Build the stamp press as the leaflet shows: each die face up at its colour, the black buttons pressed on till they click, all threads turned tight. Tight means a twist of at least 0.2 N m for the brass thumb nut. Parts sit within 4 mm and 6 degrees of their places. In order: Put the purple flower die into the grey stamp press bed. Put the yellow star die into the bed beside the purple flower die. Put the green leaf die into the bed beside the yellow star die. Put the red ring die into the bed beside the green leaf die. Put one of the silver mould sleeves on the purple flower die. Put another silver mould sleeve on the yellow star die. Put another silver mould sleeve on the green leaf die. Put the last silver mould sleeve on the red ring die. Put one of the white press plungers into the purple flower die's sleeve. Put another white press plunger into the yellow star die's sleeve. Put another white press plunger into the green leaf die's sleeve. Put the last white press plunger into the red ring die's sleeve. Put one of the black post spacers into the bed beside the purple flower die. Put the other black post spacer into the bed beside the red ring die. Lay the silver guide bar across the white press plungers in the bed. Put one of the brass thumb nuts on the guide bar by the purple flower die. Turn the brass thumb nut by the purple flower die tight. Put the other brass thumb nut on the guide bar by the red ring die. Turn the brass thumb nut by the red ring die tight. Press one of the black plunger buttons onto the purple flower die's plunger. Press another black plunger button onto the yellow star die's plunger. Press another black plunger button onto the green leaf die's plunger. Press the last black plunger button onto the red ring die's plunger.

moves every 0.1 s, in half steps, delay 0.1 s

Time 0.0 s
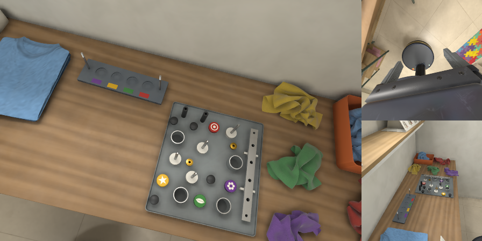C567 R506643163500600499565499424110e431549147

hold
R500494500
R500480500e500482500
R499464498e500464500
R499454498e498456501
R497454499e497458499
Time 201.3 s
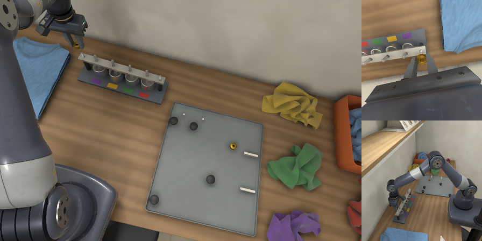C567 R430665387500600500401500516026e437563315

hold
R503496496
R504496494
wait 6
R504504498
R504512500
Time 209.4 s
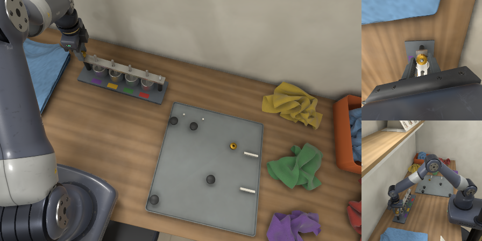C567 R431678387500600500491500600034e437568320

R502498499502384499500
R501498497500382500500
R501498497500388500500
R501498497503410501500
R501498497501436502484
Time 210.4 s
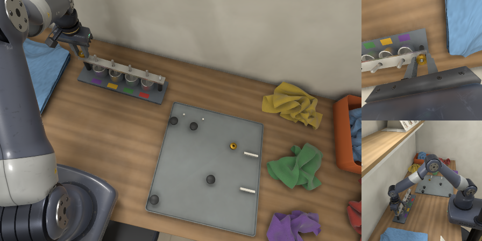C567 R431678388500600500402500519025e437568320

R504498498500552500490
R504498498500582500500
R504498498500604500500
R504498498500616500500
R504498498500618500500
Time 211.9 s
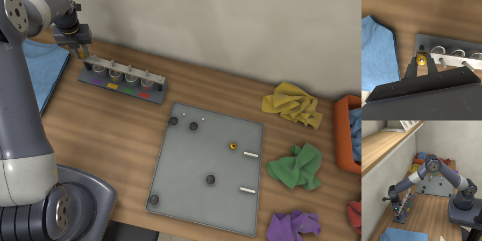C567 R431678387500600500600500494025e437568320

R504498498500618500500
R504498498500618500500
R504498498500618500500
R504498498500620500500
R504498498500618500500
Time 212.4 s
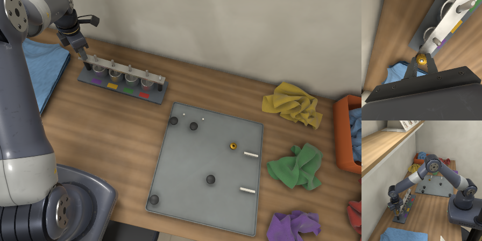C567 R431678387500600500540500408025e437568320

R504498498500618500500
R504498498500618500500
R504498498500618500500
R504498498500616500500
R504498498501614502500
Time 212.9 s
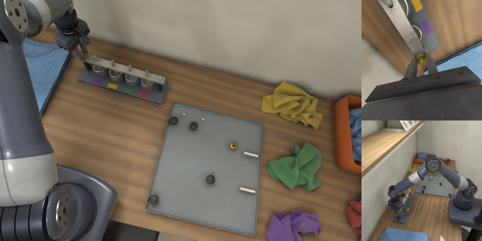C567 R431678388501600500436500423025e437568320

R504498498501596502500
R504498498500568500500
R504498498498536501500
R504498498500512500500
R504498498500504500500
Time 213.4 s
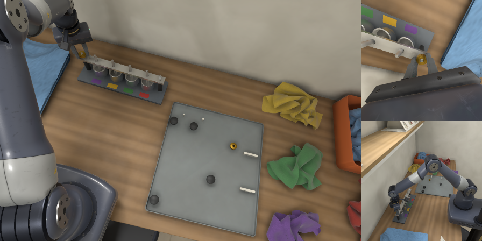C567 R431678388500600500406500466025e437568320

hold
R504498498500500500510
R504498498500500500508
hold
hold
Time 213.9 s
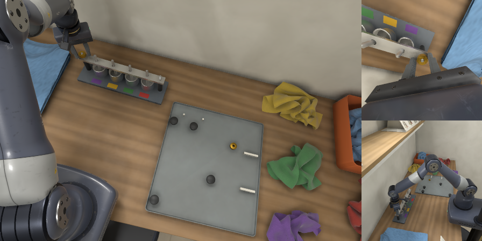C567 R431678388500600500406500466033e437568320

R501498497500496500500
R501498497500476500500
R501498497500450500500
R501498497501420502500
R501498497501396502500
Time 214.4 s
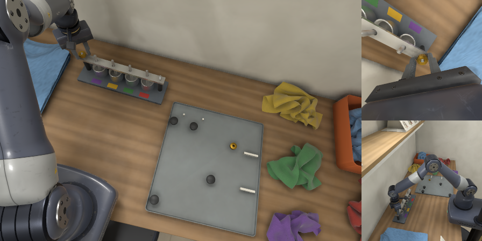C567 R431678388500600500419500442033e437568320

R501498497502386499500
R501498497502384499500
R501498497500384500500
R501498497500384500500
R501498497500384500500
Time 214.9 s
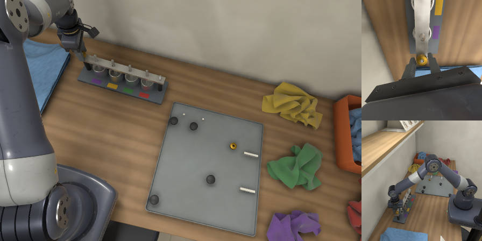C567 R431678388500600500513500401033e437568320

R501498497500382500500
R501498497500386500500
R501498497500386500500
R501498497500382500500
R502498499500382500500
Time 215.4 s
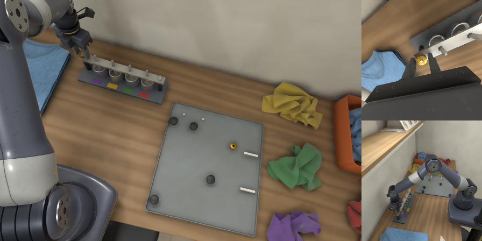C567 R431678387501600500598499478033e437568320

R502498499500384500500
R501498497501384502500
R501498497501386502500
R503498496502384499500
R503498496502384499500
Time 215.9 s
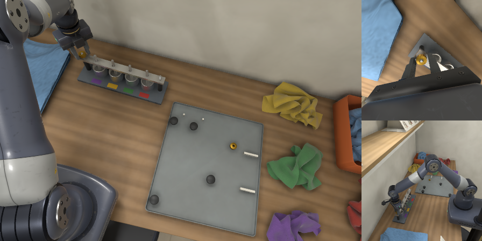C567 R431678388500600500572500569033e437568320

R501498497500382500500
R502498499500384500500
R501498497500386500500
R501498497502384499500
R501498497502384499500
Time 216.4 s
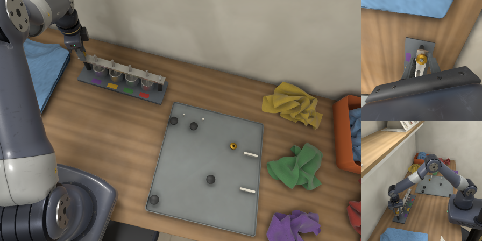C567 R431678388500600500459500591033e437568320

R501498497500384500500
R501498497500388500500
R502498499501408502500
R501498497501434502484
R501498497500466500500
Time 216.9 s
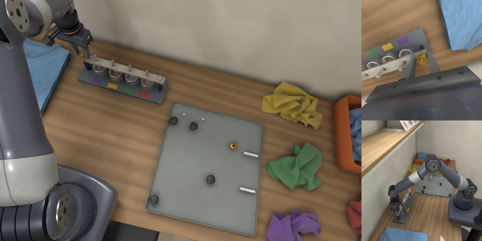C567 R431678388500600500403500523033e437568320

hold
hold
R504498498500504500500
R504498498500524500500
R504498498500550500500
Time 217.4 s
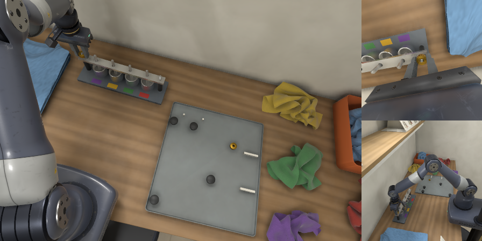C567 R431678388500600500403500526025e437568320

R504498498500582500500
R504498498500606500500
R504498498500614500500
R504498498500618500500
R504498498500618500500
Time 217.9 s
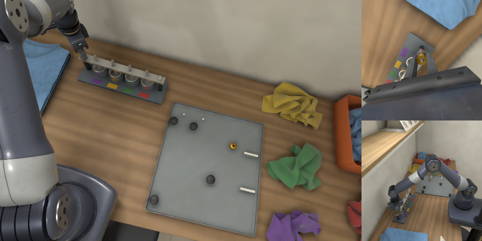C567 R431678388500600501465499594025e437568320

R504498498500618500500
R504498498498620501500
R504498498498618501500
R504498498498616501500
R504498498498618501500
